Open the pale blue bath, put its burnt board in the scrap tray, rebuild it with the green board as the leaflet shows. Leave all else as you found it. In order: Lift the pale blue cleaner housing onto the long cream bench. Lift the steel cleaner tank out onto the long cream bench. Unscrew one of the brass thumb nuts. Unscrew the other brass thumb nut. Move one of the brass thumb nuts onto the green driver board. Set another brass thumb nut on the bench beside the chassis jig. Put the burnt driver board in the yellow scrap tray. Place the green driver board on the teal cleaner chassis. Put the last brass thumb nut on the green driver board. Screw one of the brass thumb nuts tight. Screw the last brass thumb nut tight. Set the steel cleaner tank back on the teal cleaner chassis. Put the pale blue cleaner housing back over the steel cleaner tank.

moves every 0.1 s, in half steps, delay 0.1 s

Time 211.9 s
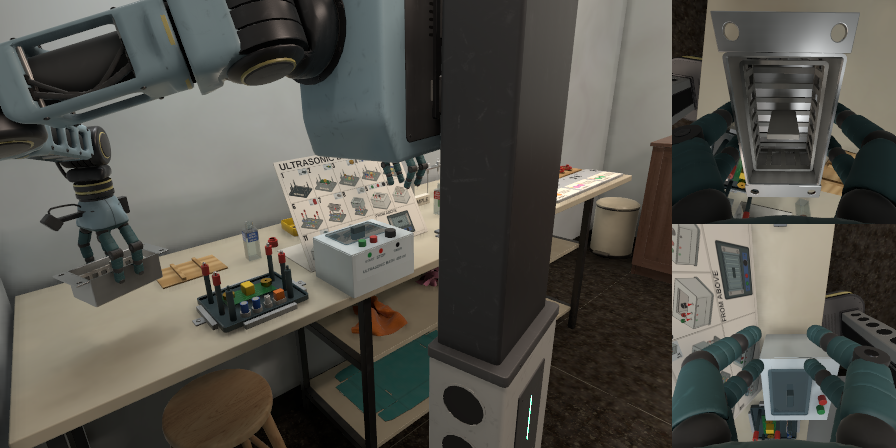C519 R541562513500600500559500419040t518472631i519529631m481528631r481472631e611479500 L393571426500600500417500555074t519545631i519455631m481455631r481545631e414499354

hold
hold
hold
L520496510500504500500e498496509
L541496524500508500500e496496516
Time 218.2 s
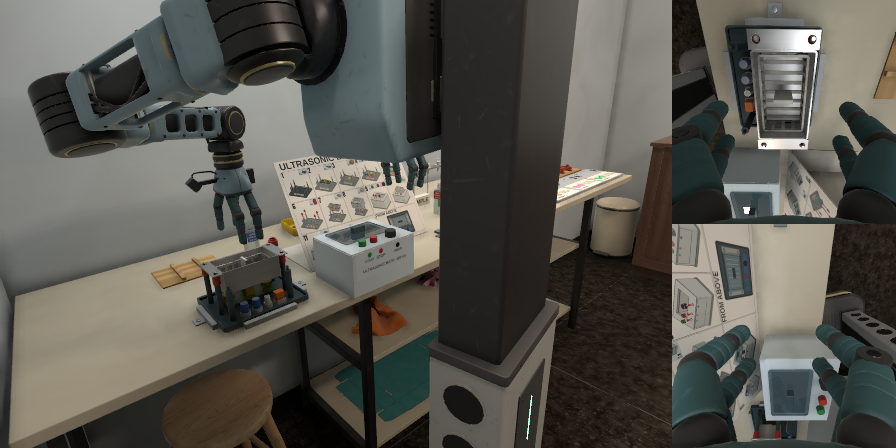C519 R541562514500600500559500419070t518456634i519542634m481542634r481458634e611479500 L444570459501600500440500580100t519558631i519441632m481441631r481558631e417504388

hold
hold
hold
R498502487496500507500t500502500i500499500m500499500r500501500 L514484497503500497500t500505500i500496500m500496500r500505500
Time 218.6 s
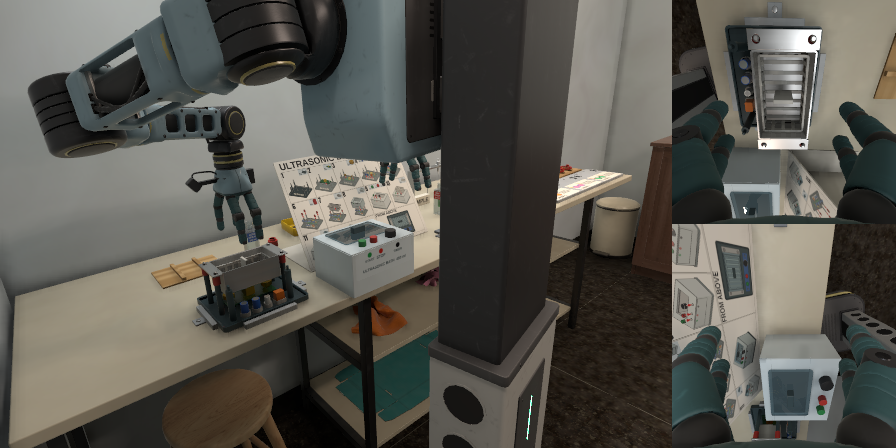C519 R541562514500600500559500419112t518435631i519565631m481565631r481435632e611479500 L444570459501600500440500580100t519558631i519441632m481441631r481558631e417504388

R495506479489500515500t500509503i500486504m500486504r500513504 L531472499505500494500
R494510468484500523500t500502500i500498500m500498500r500502500 L567472502511500485500
R494512462480500528500t500511503i500481504m500481504r500518504 L598482503516502480500
R493514458477500533500t500497498i500504498m500504498r500496498 L623492505519502474500
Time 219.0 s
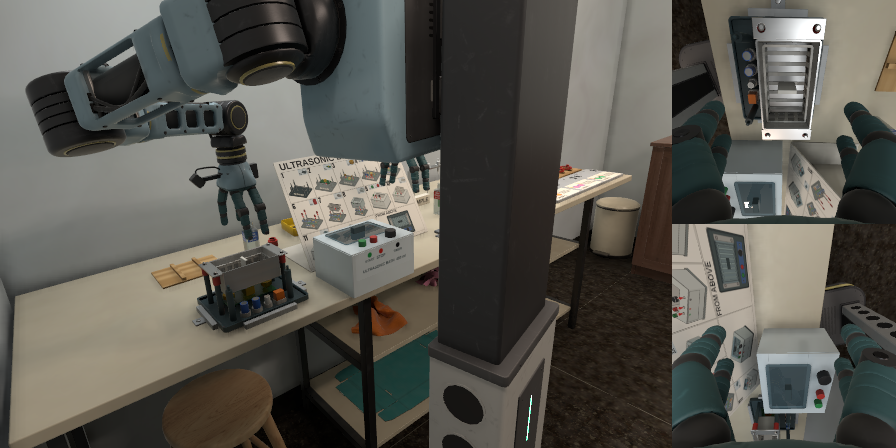C519 R540563511494600495559499419103t518440633i519559633m481558633r481441633e612478498 L448567460503600503440500580109t519563631i519438631m481438631r481563631e417504388

R491520456475500536500t500508501i500487502m500486502r500513502 L633496506521502471500
R491526465479500529500t500494498i500510497m500510497r500491497 L636500506520502469500
R493532475 L630504506520502469500
R495534485495500509500i500510497 L599524504516500477500
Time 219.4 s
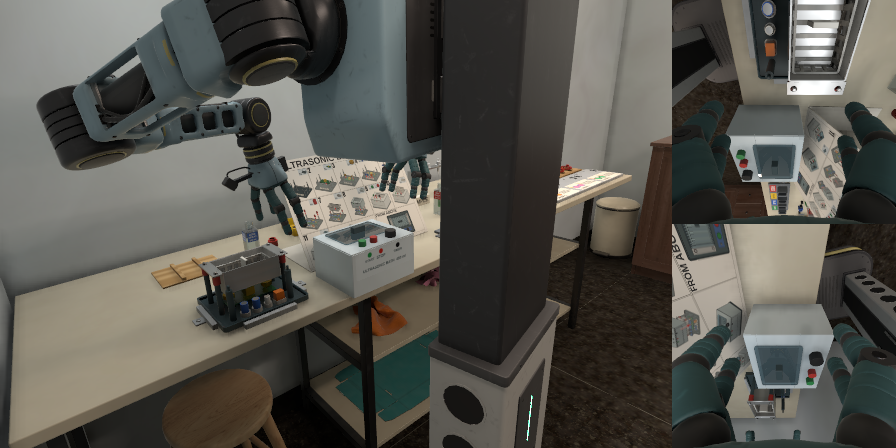C519 R538566504476595482559500419093t518443633i519553634m481552634r481447634e615476494 L469566461518598513441500581109t519563631i519437631m481437631r481563631e419509389

R497532492 L564542502511500485500
R500522494 L531540499
hold
hold
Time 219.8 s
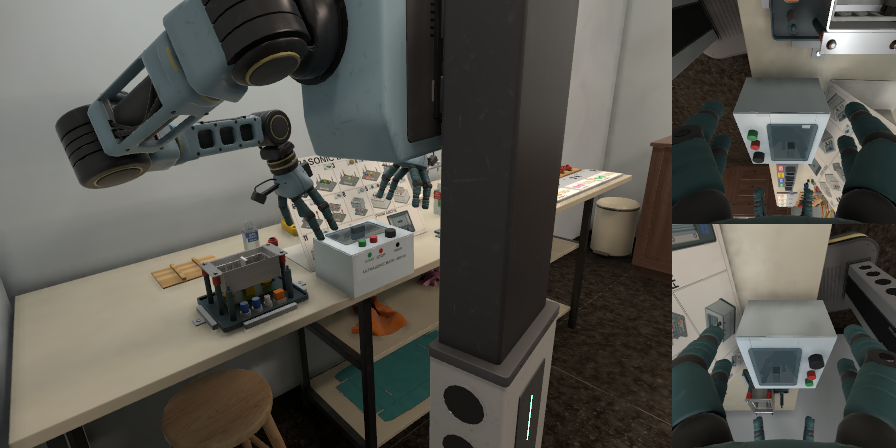C519 R538572503473594480559500419109t518437632i519563631m481563631r481437632e613477496 L482571462527594519442500581109t519563631i519437631m481437631r481563631e422515389

L503502497501500499500
hold
L500500497
hold
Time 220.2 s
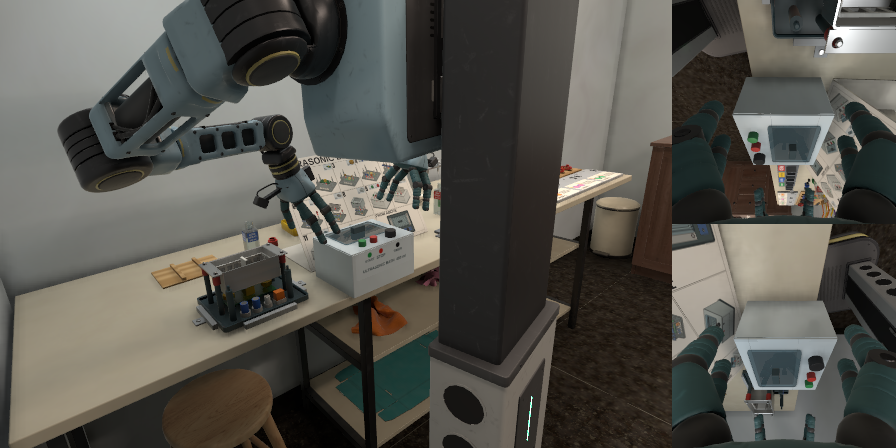C519 R538572503473594480559500419109t518437632i519563631m481563631r481437631e613477496 L482572462528594520442500581109t519563631i519437631m481437631r481563631e423516389

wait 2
R498498496 L497498497
R497498494
hold
L500500497
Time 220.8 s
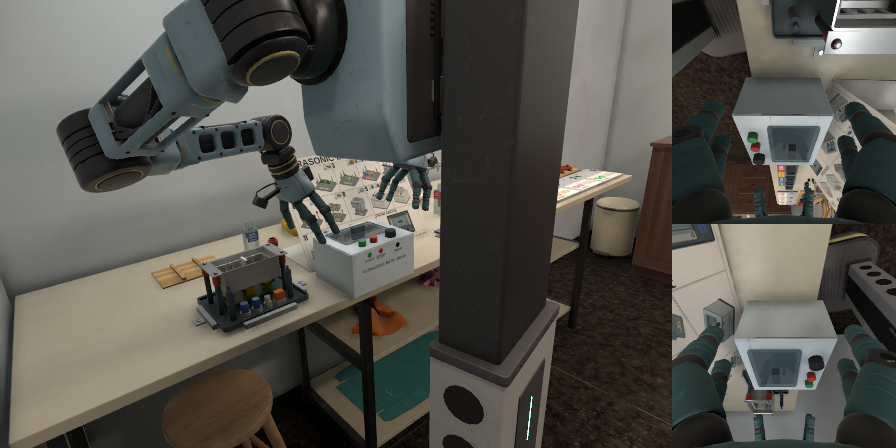C519 R538572503473594480559500419109t518437632i519563631m481563631r481437631e613477496 L482572462528594520442500581109t519563631i519437631m481437631r481563631e422516389

hold
hold
R500526497500502500500 L503526500
R498554496 L506554503
R498584496 L507584504
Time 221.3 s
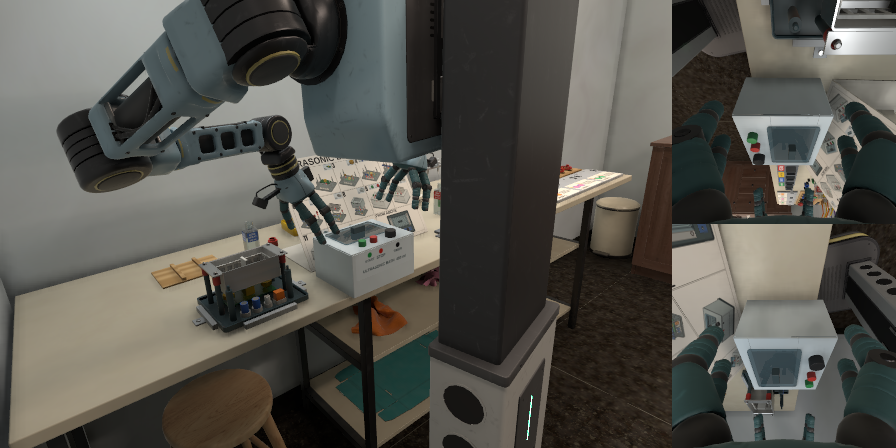C519 R537573502472594480559500419109t518437632i519563631m481563631r481437631e613477497 L482573462528594520442500581109t519563631i519437631m481437631r481563631e423516389

R497596494 L509598505
R498592493 L506594503
R498578493 L506578500
R500550494 L503550497
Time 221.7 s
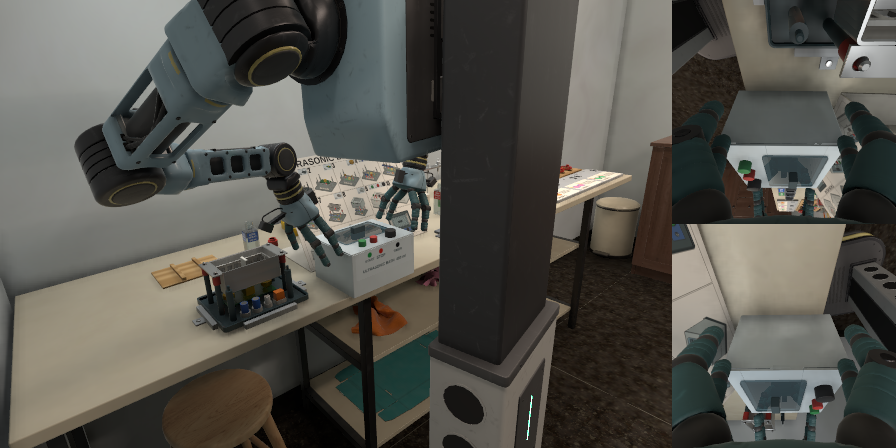C519 R537587502472594480558500419109t518437632i519563631m481563631r481437631e608484503 L483587464528594519442501581109t519563631i519437631m481437631r481563631e426522390

hold
hold
L500502497
hold
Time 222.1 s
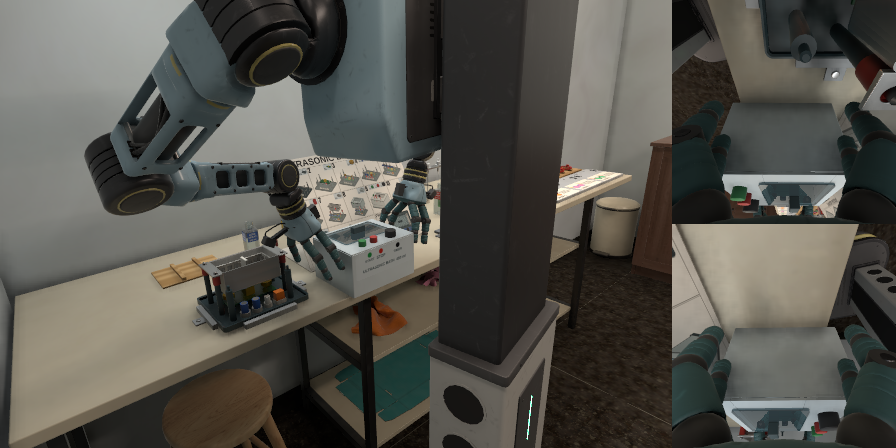C519 R537594502472594480558500419109t518437632i519563631m481563631r481437631e605487506 L484593464528594520442500581109t519563631i519437631m481437631r481563631e428524390

hold
R496498496 L506500500
R490498493500498500500 L511498502
R484498488 L519498506500498500500
R481498485 L520498510
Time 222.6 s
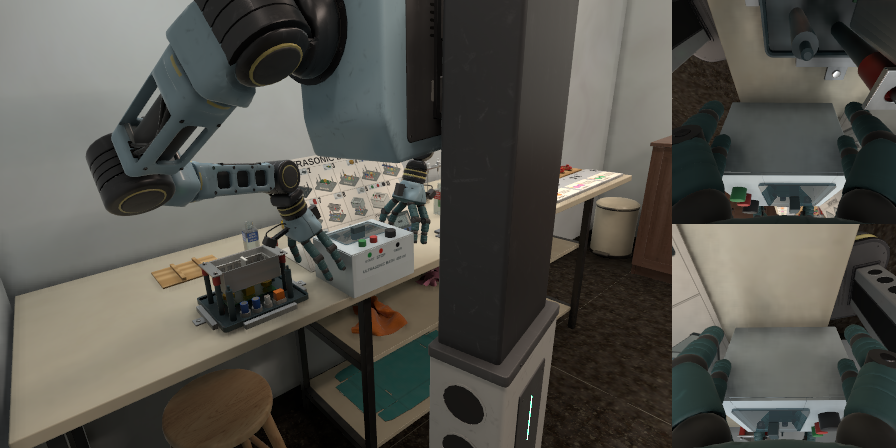C519 R536594501473594480559500419109t518437632i519563631m481563631r481437631e604488506 L485594464528594520442500581109t519563631i519437631m481437631r481563631e429524391

R485500486
R491498492
R493492490 L509492502
R493484490 L509484502
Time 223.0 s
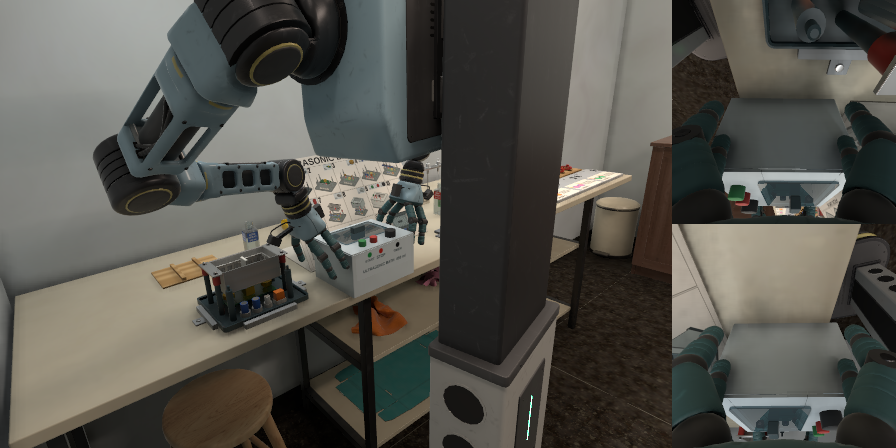C519 R535594501473594480559500419109t518437632i519563631m481563631r481437631e604488507 L486594465528594520441500581109t519563631i519437631m481437631r481563631e430525392

R491472492 L507470504
R490458493 L506456505
R486438501 L500436511
R481418509r500501500 L495416520e484462520
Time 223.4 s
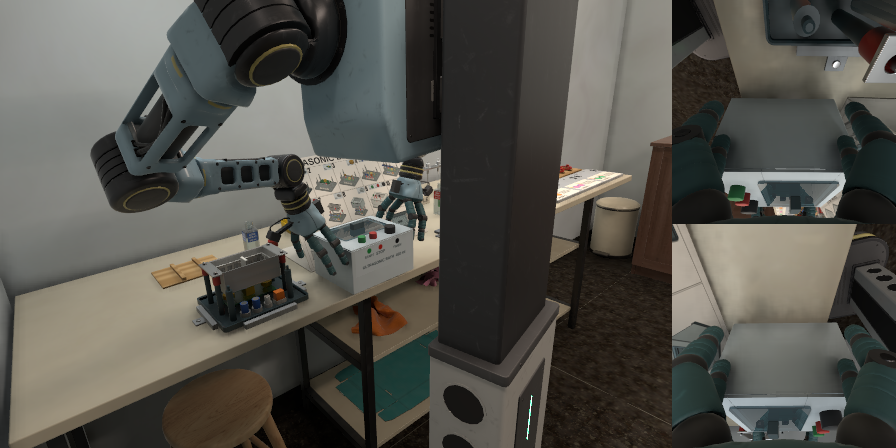C519 R534590501473594480559500419109t518437632i519563631m481563631r481437631e605487505 L486590465527594519441500581109t519563631i519437631m481437631r481563631e429523392

R471396520 L489394530
R467382527 L482380538m500500499
R466380528e518486481 L480378539r500500499
R468390525 L483388536
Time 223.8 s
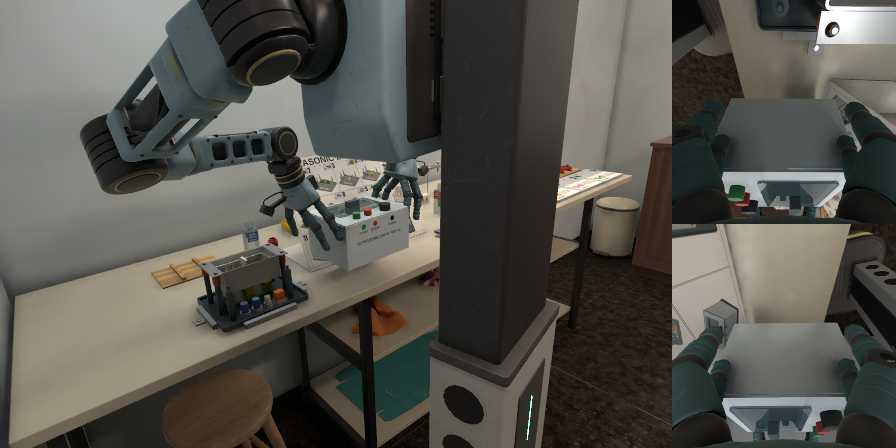C519 R532576505473594480559500419110t518437632i519563631m481563631r481437631e609482502 L483576469527594520441500581109t519563631i519437631m481437631r481563631e426517395

R475422515 L491422524
R483456504 L499456516
Lm500501501
Rm500499500 L507490504
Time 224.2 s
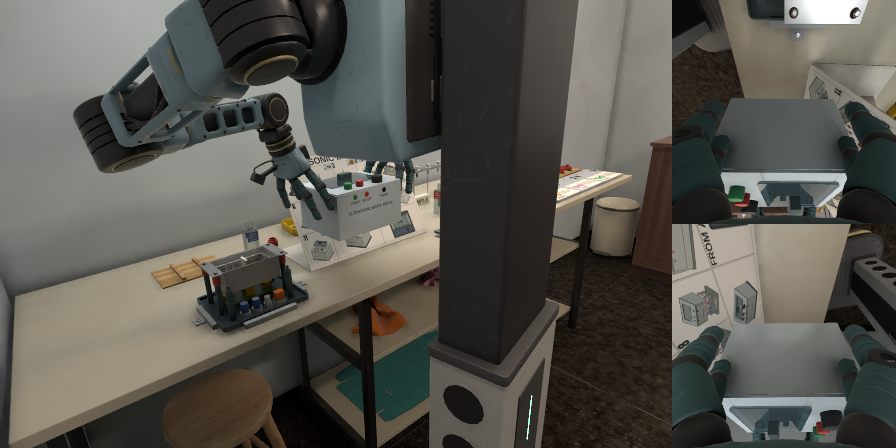C519 R528562509473594480559500419110t518437632i519563631m481563631r481437631e611480500 L480562473527594519441500581109t519563631i519437631m481437630r481563630e424511398

Lr500499501
hold
Lm500501501
R482498484 L497498494
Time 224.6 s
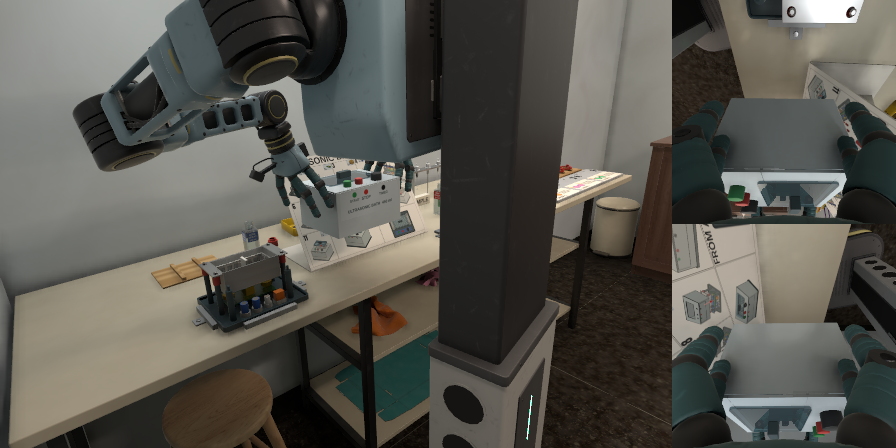C519 R528561509473594480559500419110t518437632i519563631m481563631r481437631e611480500 L480561474527594520441500581109t519563631i519437631m481437631r481563631e424511398

R462498470 L478498483
R433498455 L450498465
R407498439 L424498449
R388498427 L404498439
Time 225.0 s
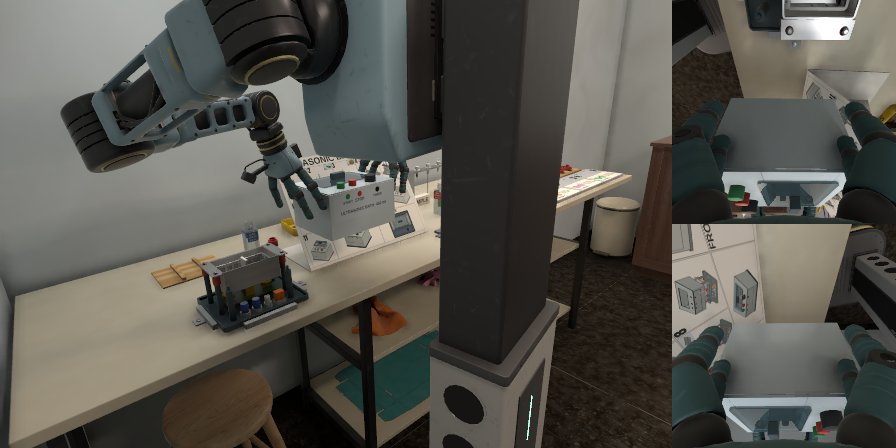C519 R521561505473594480559500419110t518437632i519563631m481563631r481437631e606483504 L472561469527594520441501581109t519563631i519437631m481437631r481563631e420510391

R379498419 L394498432
R376496416m500499501 L391500429
R376496416 L392500428
R375496417499498504500e368556552 L392498428m500502500
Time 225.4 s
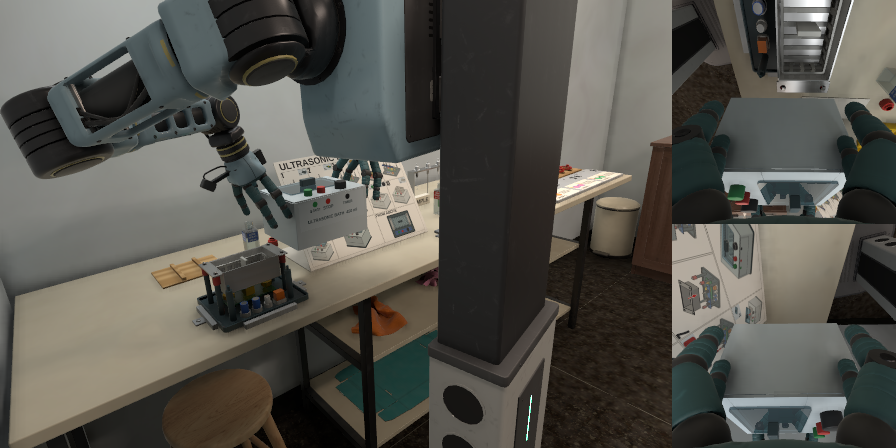C519 R503562494474595480559499419110t518437632i519563631m481563631r481437631e591493515 L454562458528594520441500581109t519563631i519437631m481436631r481563631e415507374

R375496417 L392498428
R376496416 L391498429
R376496416 L391500429r500499501e500472424
R385496421r500502501 L400500435
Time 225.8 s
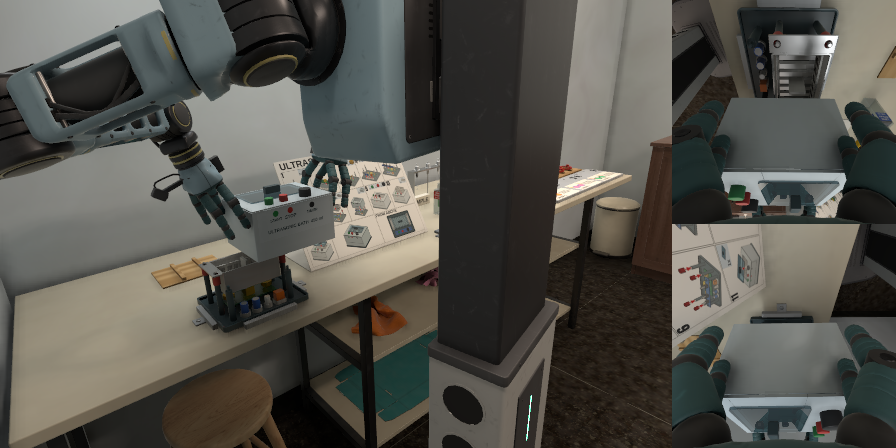C519 R486562484474594480559499419110t518437632i519563631m481563631r481436631e575499520 L437562448528594520441500581109t519563631i519437631m481437631r481564631e414505362

R400496432 L416498444
R427496446 L442498460501500501500m500501501
R456496465 L471498479
hold
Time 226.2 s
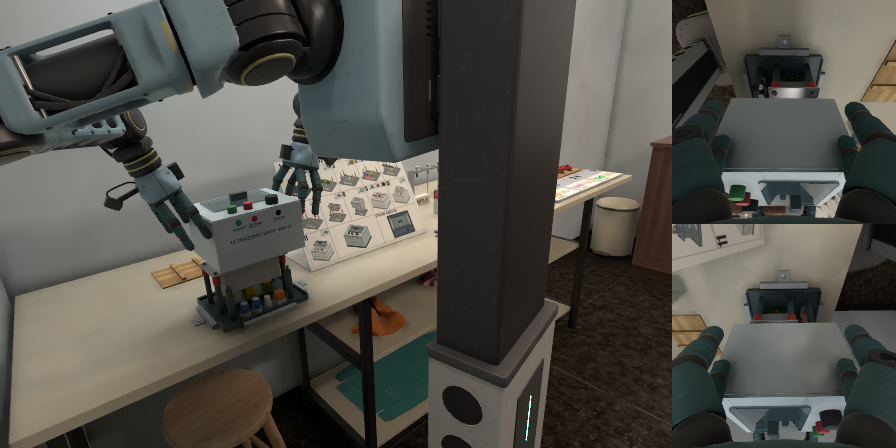C519 R471562474474594480559499419110t518437632i519563631m481563632r481436631e555504520 L423562439527594520441500581109t519563631i519437631m481437631r481563631e415501352

Lr500499500
hold
Rm500500499r500503501
R494502492 L512500505
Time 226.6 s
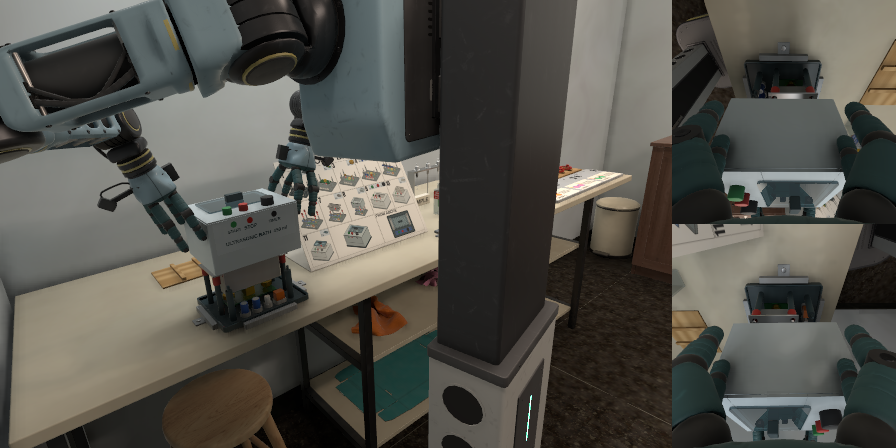C519 R470561474473594480559500419110t518437632i519563631m481563632r481436631e553504520 L421562438527594520441499581109t519563631i519437631m481436631r481563631e415500351

R494516495 L512514505
R497536497497498503500 L514532508499500499500
R497560497 L514558508m500503501
R498580496r500503501 L514580508
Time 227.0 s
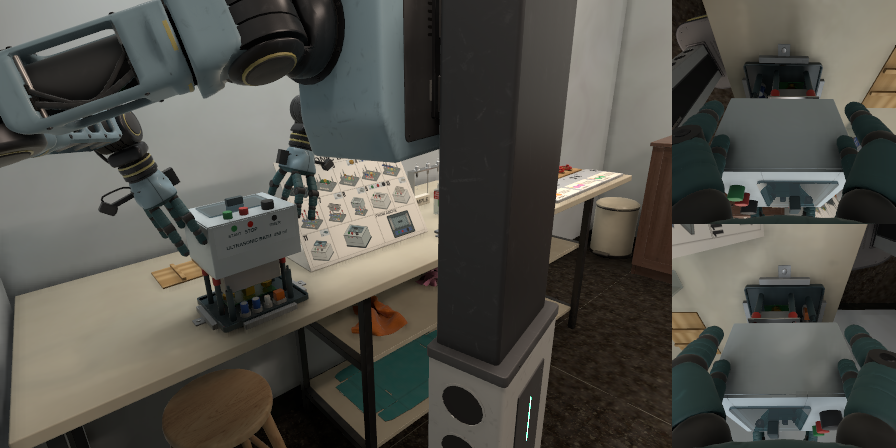C519 R470565474473594480559500419110t518437632i519563631m481563630r481436631e553505519 L421565438527594520440500580109t519563631i519437631m481436631r481563631e415501351

R497594494m500500501 L513594507
R495596493 L512598505
R495586490r500503501 L512586505
R497568492500498503500 L513570504503500500500
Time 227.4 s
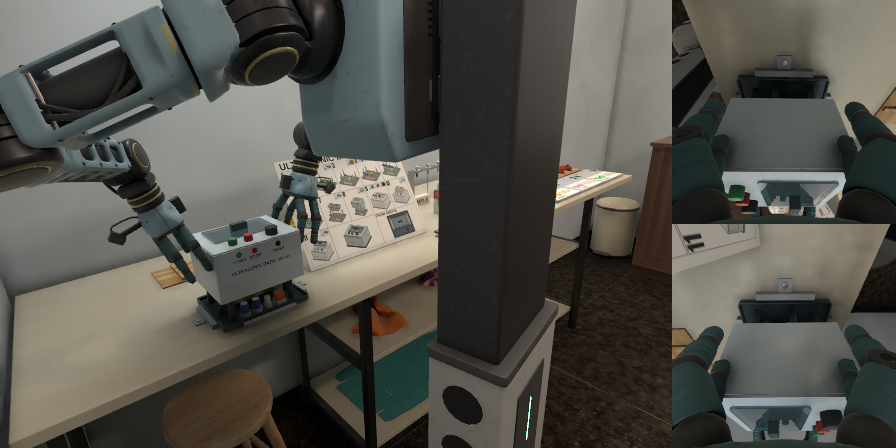C519 R470580474473594479559499419110t518437632i519563631m481563631r481437631e553511517 L422580438527594519441501580109t519563631i519437631m481437631r481563631e416506354

R497542492r500503501 L512542505r500499500
R497520492 L513522507m500503500
hold
hold
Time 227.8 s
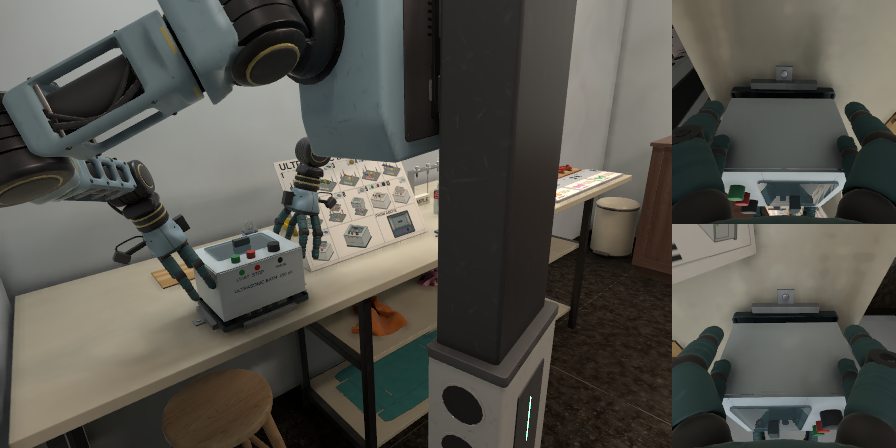C519 R470587474473594479559500419110t518437632i519563631m481563631r481437631e553515516 L422587438527594520441500580109t519563631i519437631m481437631r481563631e417510355

L512498505
Lm500503501
R495498490 L512498505
R495500490 L512502505
R495504490 L510506507m500503502
R494506492 L510510507
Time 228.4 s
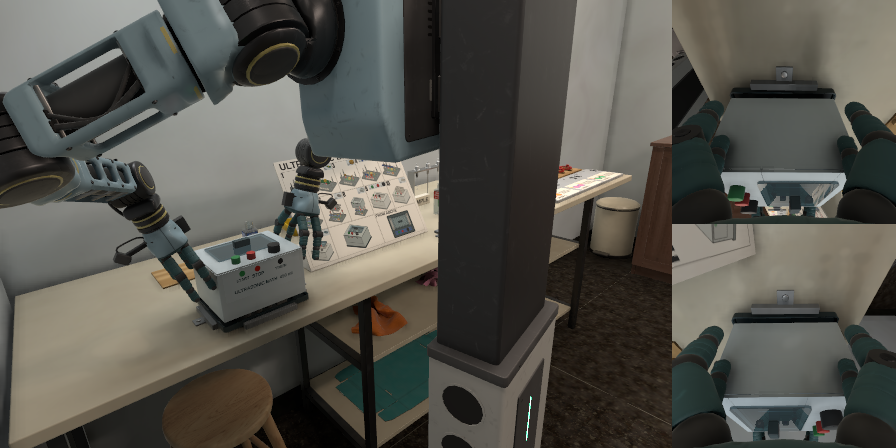C519 R470588474473594480559500419110t518437632i519563631m481563631r481437631e553515515 L422588438527594520441500580109t519563631i519437631m481436630r481563631e417510355

R494510492m500499500 L510512507
R494512492 L512514505e498502511
R497514492 L512514505m500504501
R497514492 L512514505
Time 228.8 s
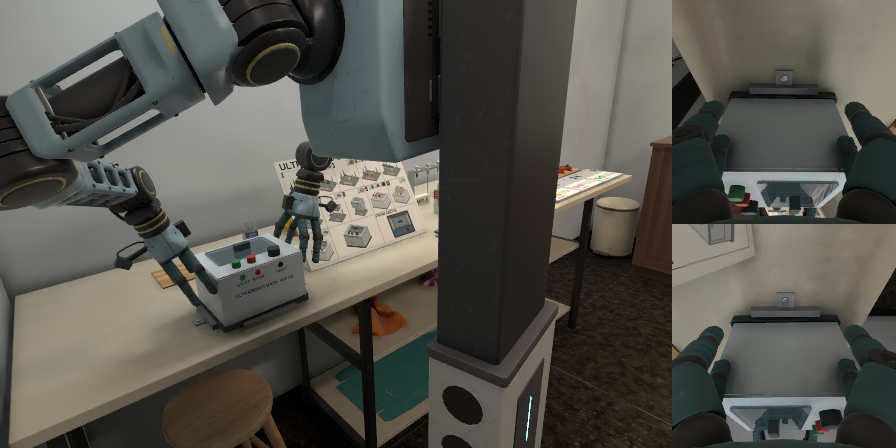C519 R470590474473594480559500419110t518437632i519563631m481563631r481437631e552515515 L422590438527594520441500580109t519563631i519437631m481437631r481563631e417511356

R497512492 L512512505
Lr500499501
hold
hold
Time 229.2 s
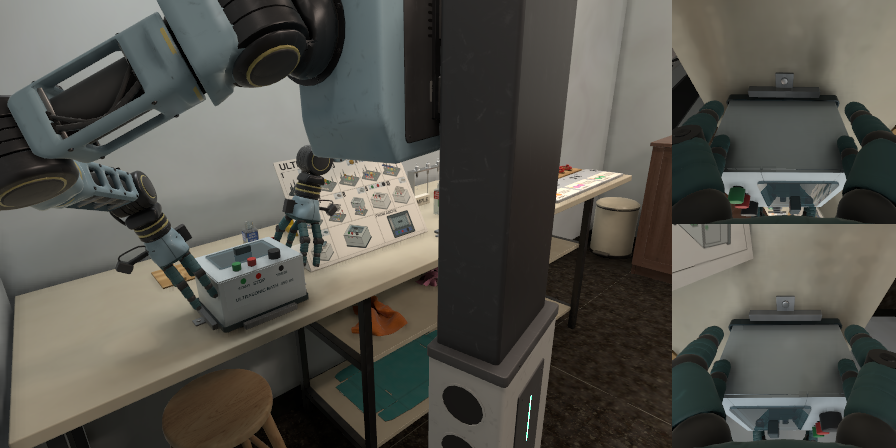C519 R470592474472594479559500419110t518437632i519563631m481563631r481437631e552517515 L422592438527594520441500580109t519563631i519437631m481437631r481563631e417511357

R501498496 L504500501
R507498501501498501500 L497500497
R517496508 L488498489
R526490516 L480492484
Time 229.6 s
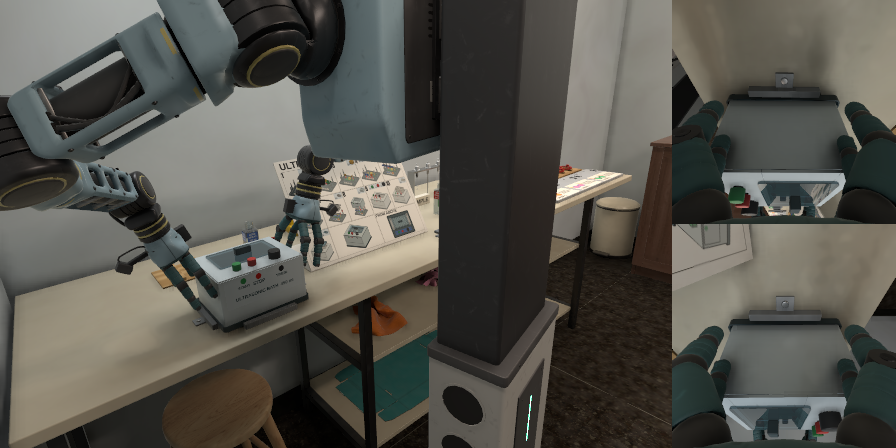C519 R471592474472594479559500420110t518437632i519563631m481563631r481437631e553517515 L422592438527594520441500580109t519563631i519437631m481438631r481563631e417511357

R526470516r500501500 L479468481m500500501
R519442512r500498500 L484442485500500500500m500498500r500501500
R514410508499500499500m500501500r500498499e515456519 L488410489m500497499
R510388507 L487390491m500498499
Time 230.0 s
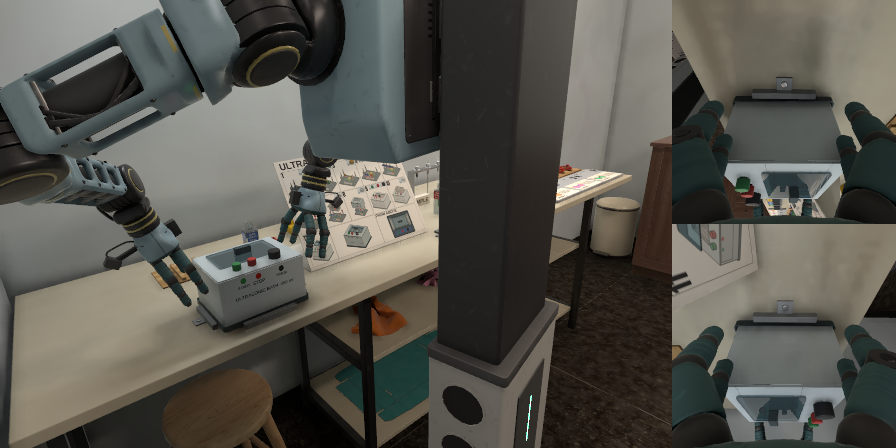C519 R474584477472594480560500420110t518437632i519563631m481563631r481438632e558512517 L418584435527594520440500580109t519563631i519437631m481438632r481563632e417508353

R510388507 L488390492500502497500
R510402504500500497500r500499500 L491404495
R509434502 L496434496
hold
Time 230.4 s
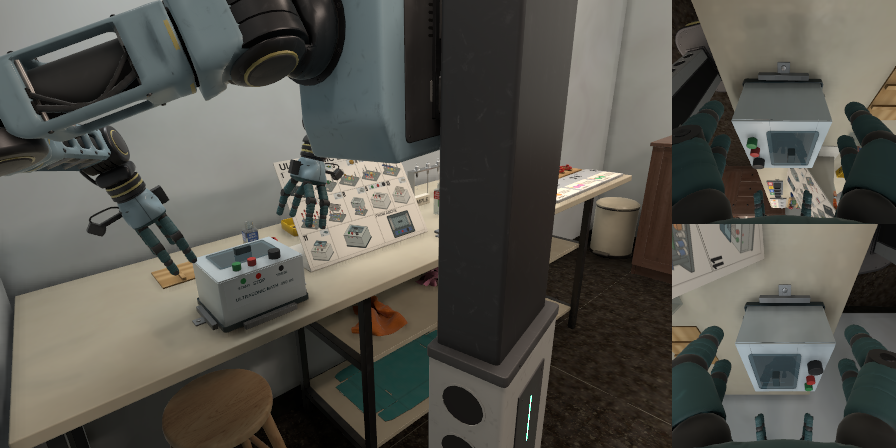C519 R476568477473594479560500420110t518437632i519563631m481564631r481437631e560505520 L416569434528594520441500581109t519563631i519437631m481437631r481563632e416502349

Rm500499500
hold
hold
hold
hold
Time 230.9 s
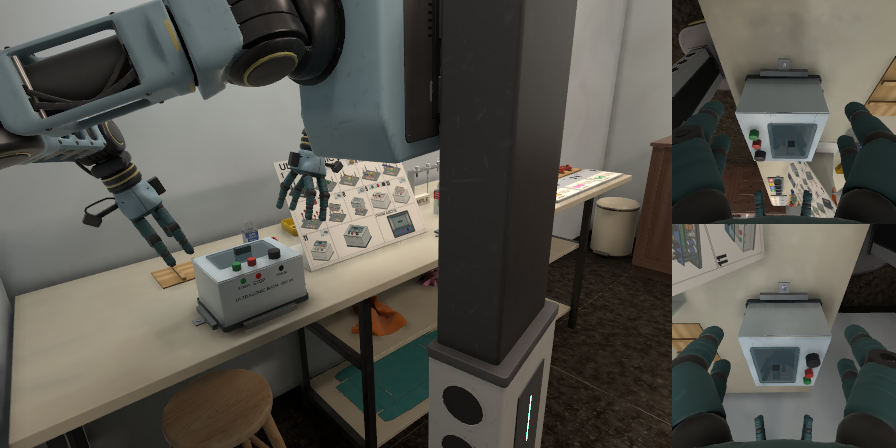C519 R476566478473594479560499420110t518437632i519563631m481563631r481437631e560505520 L416567434529594520441501581109t519563631i519437631m481437631r481563632e416502349

R503500500
L504498501
hold
R503500500
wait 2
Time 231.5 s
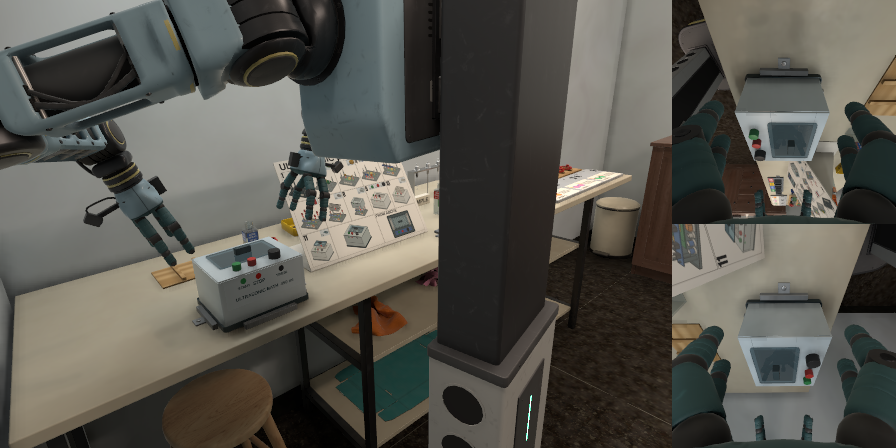C519 R476567478473594479560499420110t518437632i519563631m481563631r481437631e560505520 L416567435529594520441501581109t519563631i519437631m481437631r481563632e416502349

hold
hold
hold
hold
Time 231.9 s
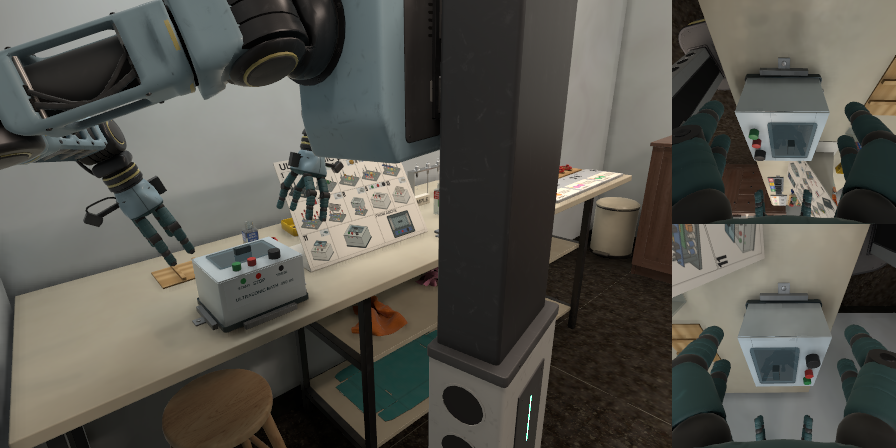C519 R476567478473594479560499420110t518437632i519563631m481563631r481437631e560505520 L416567435529594520441501581109t519563631i519437631m481437631r481563632e416502350

hold
hold
hold
hold
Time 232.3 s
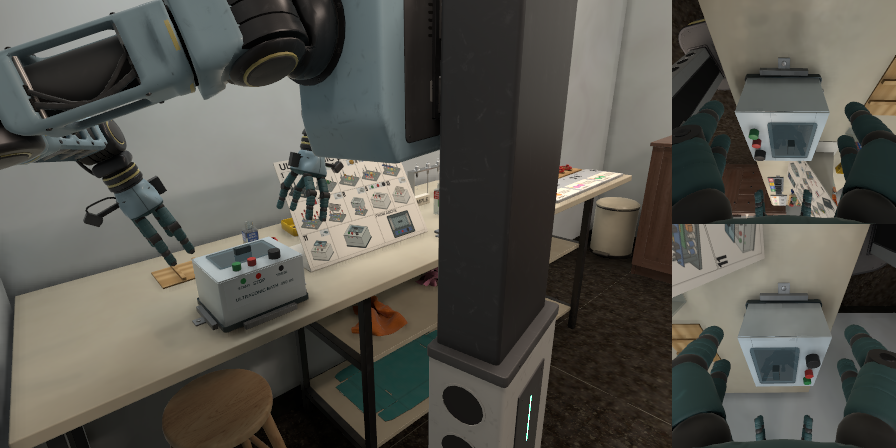C519 R476567478473594479560499420110t518437632i519563631m481563631r481437631e560505520 L416567435529594520441501581109t519563631i519437631m481437631r481563632e416502350

done
